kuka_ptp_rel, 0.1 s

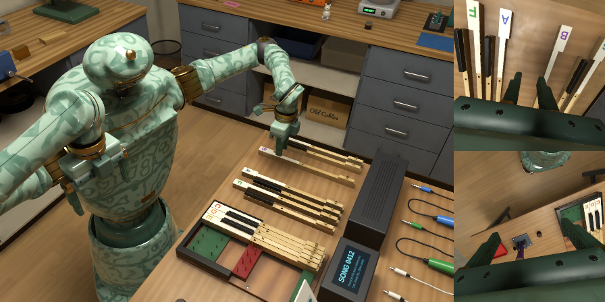R joints 142 54 -75 123 -104 146 -158, 345 -224 1106, 0 0 -100, 0 100 0, 110. L joints 128 76 -105 123 134 -111 94, 438 341 900, 1 -2 -100, -18 98 -2, 28. Torso joints 184. Base. Camera 903 -477 1707, -49 57 -66, 77 64 -1

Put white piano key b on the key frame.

L: PTP_REL {A1 -1.20, A2 2.05, A3 -0.08, A4 -0.27, A5 -1.72, A6 0.67, A7 -2.61}
